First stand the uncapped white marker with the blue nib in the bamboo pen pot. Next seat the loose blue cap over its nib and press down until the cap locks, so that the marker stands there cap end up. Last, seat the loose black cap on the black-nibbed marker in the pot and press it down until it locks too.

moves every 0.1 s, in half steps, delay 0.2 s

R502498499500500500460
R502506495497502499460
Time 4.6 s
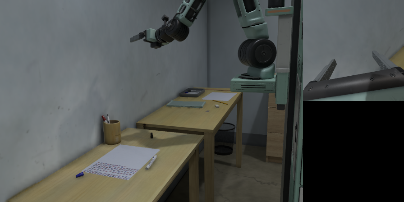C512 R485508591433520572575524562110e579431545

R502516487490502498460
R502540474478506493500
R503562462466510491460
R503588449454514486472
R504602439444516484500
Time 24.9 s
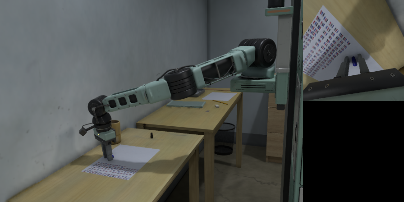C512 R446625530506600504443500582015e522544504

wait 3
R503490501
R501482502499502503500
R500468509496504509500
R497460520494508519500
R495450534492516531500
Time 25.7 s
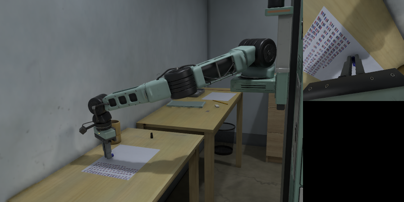C512 R446623530505600504444499583011e522543504

R493448547489522544500
R491446557487526552500e523462454
R492446563484526556500e520472465
R492444567483528558500
R492444567484528560500
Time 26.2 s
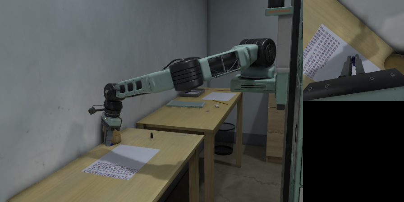C512 R444612540473596496459492591011e526535494

R494444571484528560500
R494440575484530560500
R495434581484530560500e493514513
R495432586484528560500e490522519
R496428592484528560500e485528528
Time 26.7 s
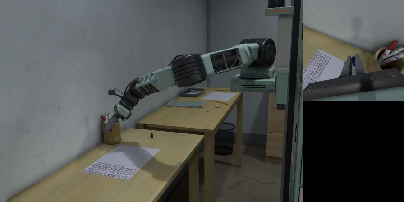C512 R442598558429571496486492599011e528531491

R498428596482528561500
R500430595483528558500
R502436589486526555500
R502452573487520545500
R503468553491514534500
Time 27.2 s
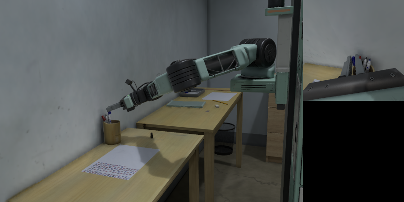C512 R442582580405530509510505599011e524536498

R502486530494508519500
R502498512497504508500
R501504502499502503500
R500504500
R501502497
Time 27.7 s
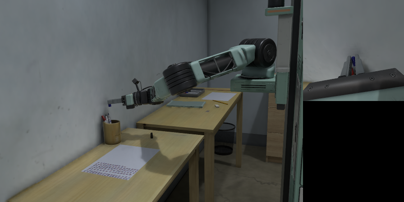C512 R442577590402511516518514597011e522540504

R502500499
hold
hold
R498506501
R496514505
R491524509499500503500
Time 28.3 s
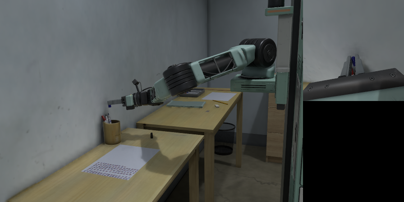C512 R442578590402511516518514597011e522540504

R488528511
R490530507
R498526501
R502520495
R505518493
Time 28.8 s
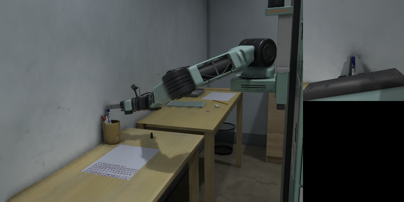C512 R439585592402510516518514597011e521545507

R506516490
R505512488
R503506489503500501500
R503504494506500503500
R504502495513500507500
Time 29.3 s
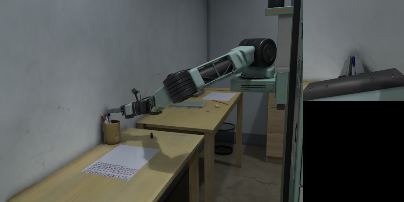C512 R440589590402510516518514597011e522547507

R504502495515500508500
R503502492513500502500
R501500488507500496500
R501500484501500488500
R501500481496500484500
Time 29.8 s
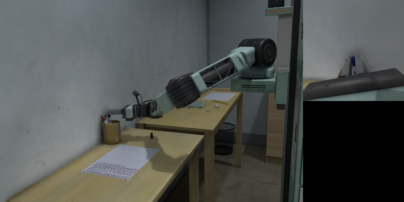C512 R440590589402505517517506598011e524552505

R502506486494500485500
R503512489496498488500
R505520493498498492500
R507526496498500492500
R507530496497500490500
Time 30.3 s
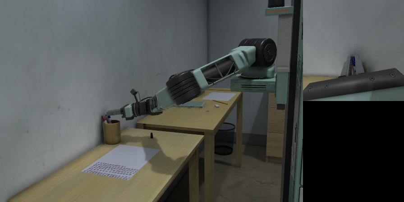C512 R440590585402514516517506598011e524548502

R507534496
hold
hold
R506526499
R504520500500500491500
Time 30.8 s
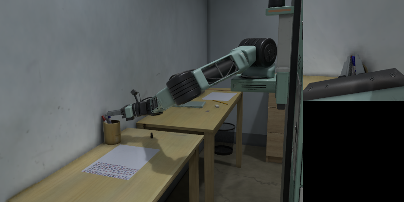C512 R441591585402514516518507598012e525548502

R504510498500500496500
R502500499
R502494499500500500500
R500490500
R500488500
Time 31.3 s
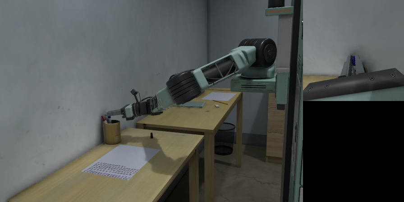C512 R441590585403515516518507598012e525548502

hold
hold
hold
R504500503496500502500
R505500504493500504500
R506502511485502506500
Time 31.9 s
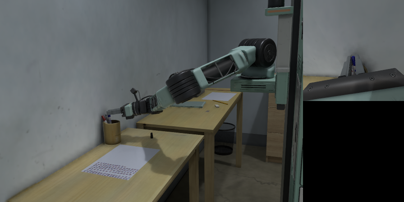C512 R440589585402514517518507598012e524547502

R507504514479504507500
R508506520475504508500
R510506520472504508500
R508504516477504508500
R507504510482502505500
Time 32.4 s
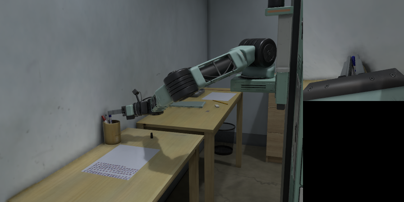C512 R442590588402512517519520596012e522546505

R505504504490502503500
R504502503494502501510
R502500499498500501507
hold
hold
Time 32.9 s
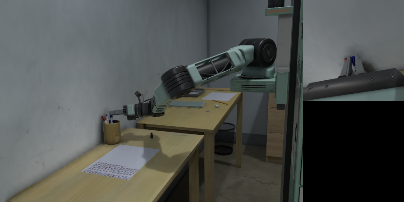C512 R443592591402511517520534592012e520544509

hold
hold
hold
hold
hold
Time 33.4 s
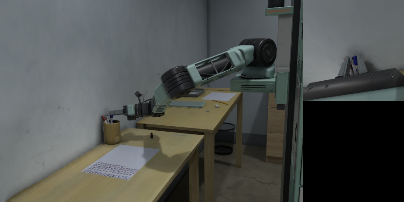C512 R443592591402511517520534592022e520544509

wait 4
R501498497
hold
hold
hold
R508496498
R515494499
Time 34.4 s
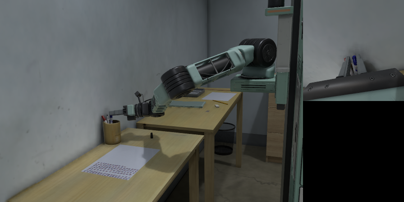C512 R443592591402511517520534592019e520544509

R529486496
R542478494500500500524
R558476490502502499500
R570482488504502495500
R581500487507502492500
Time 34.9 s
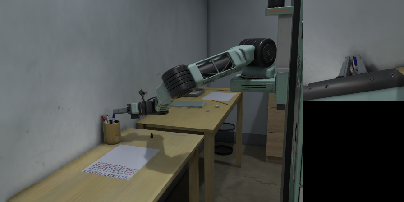C512 R449589590402511517520534592019e521543507

R589518489508502489500
R596538488510504486500
R599550487512504485500
R600554488513504482500
R601554490513504482500e530540475
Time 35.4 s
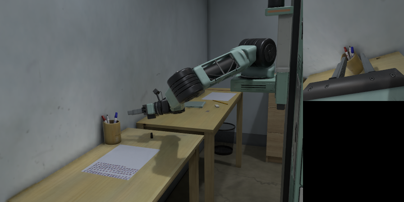C512 R469593587404518521525526593043e526545499

R603552489515506481500e532536474
R602550487516506478500
R592544490516506478500
R579536492514504479500
R556528495510504486500
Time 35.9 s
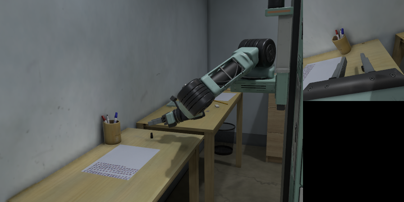C512 R494606585409531528532510594043e534555491

R533518499508502489500
R512512501
R501504502
hold
hold
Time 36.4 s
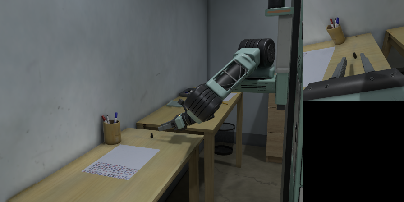C512 R504611584413537532534500594043e539559487

hold
R494504501
R486508503
R475516508
R466522513500502500500
R461526516
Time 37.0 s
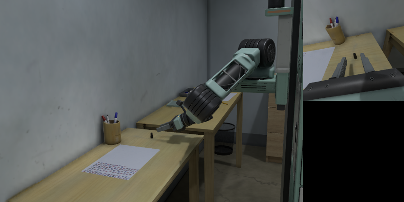C512 R501613585413537532534500594043e539559488

R462526513
R470520511
R477516508
R487508505
R493504504
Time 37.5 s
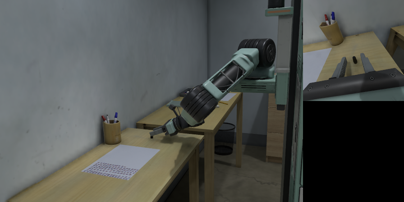C512 R493618588413537532535500594043e536561492

hold
R500500500
hold
R502498499500500500460
R502498499500500500460
R502498499500500500460
hold
R500498500500500500469
